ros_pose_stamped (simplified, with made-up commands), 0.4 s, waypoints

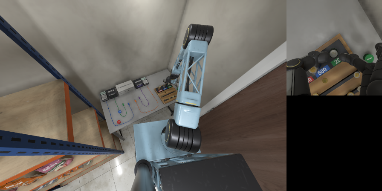R 726 -245 867, 32 -11 -94, -34 -94 0, 22, tips 0 -24 158, 30 111 167, 0 21 160, -30 114 166. Base. Camera 8 193 1827, 52 -7 -85, -14 -99 0
pose: {position: {x: 0.7259, y: -0.2453, z: 0.8666}, orientation: {x: 0.971, y: -0.168, z: 0.167, w: 0.029}}
gripper: {position: 0.0216}
thumb: {thumb_x: 0.0000, thumb_y: -0.0236, thumb_z: 0.1578}
index: {index_x: 0.0303, index_y: 0.1110, index_z: 0.1669}
middle: {middle_x: 0.0000, middle_y: 0.0214, middle_z: 0.1600}
ring: {ring_x: -0.0303, ring_y: 0.1143, ring_z: 0.1657}
base: {forward: 0.0000, left: 0.0000, turn_left: 0.000}

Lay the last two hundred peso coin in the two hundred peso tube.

pose: {position: {x: 0.7260, y: -0.2453, z: 0.8695}, orientation: {x: 0.971, y: -0.167, z: 0.168, w: 0.030}}
gripper: {position: 0.0260}
thumb: {thumb_x: 0.0000, thumb_y: -0.0264, thumb_z: 0.1577}
index: {index_x: 0.0303, index_y: 0.1239, index_z: 0.1579}
middle: {middle_x: 0.0000, middle_y: 0.0228, middle_z: 0.1599}
ring: {ring_x: -0.0303, ring_y: 0.1244, ring_z: 0.1571}
base: {forward: 0.0001, left: 0.0000, turn_left: 0.000}
